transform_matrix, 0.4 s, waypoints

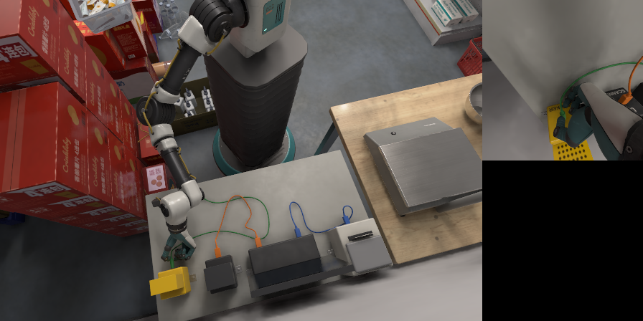R 407 -703 892, 45 -85 -27, 27 42 -86, 10, tips 18 29 106, 18 65 107, 6 43 73, -10 40 63, -22 39 57. Base. Camera 578 -508 1844, -31 21 -93, 62 79 -3
matrix: -0.849 0.272 0.452 0.407 -0.317 0.423 -0.849 -0.703 -0.422 -0.864 -0.273 0.892; gripper: 0.010; thumb: 0.018 0.029 0.106; index: 0.018 0.065 0.107; middle: 0.006 0.043 0.073; ring: -0.010 0.040 0.063; little: -0.022 0.039 0.057
base: 0.000 0.000 0.000

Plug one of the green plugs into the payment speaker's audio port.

matrix: -0.849 0.273 0.453 0.402 -0.317 0.423 -0.849 -0.703 -0.423 -0.864 -0.273 0.892; thumb: 0.017 0.030 0.107; index: 0.018 0.064 0.107; middle: 0.006 0.044 0.074; ring: -0.010 0.040 0.065; little: -0.021 0.039 0.060
